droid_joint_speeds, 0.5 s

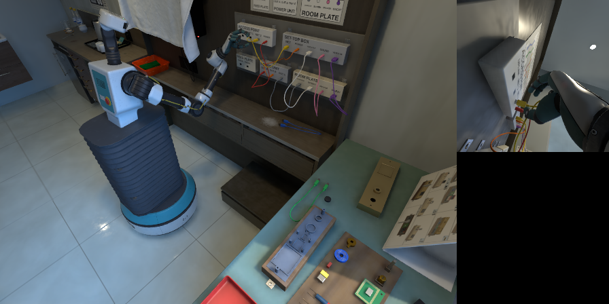R joints 52 10 85 -103 -51 69, 614 -398 1171, 39 -92 0, 0 0 100, 33, tips 15 24 124, 24 72 125, 6 72 125, -10 40 66, -21 39 59. Torso joints 203. Base. Camera -471 -1239 1643, 52 51 -68, 65 -76 -7

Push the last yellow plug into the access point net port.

[0.01, 0.05, -0.03, 0.04, 0.00, 0.03, 0.69, -0.001, -0.002, 0.001, 0.001, -0.004, 0.000, 0.000, -0.002, -0.001, 0.000, 0.000, -0.001, 0.001, 0.000, 0.000, 0.000, 0.000, 0.000, 0.000]
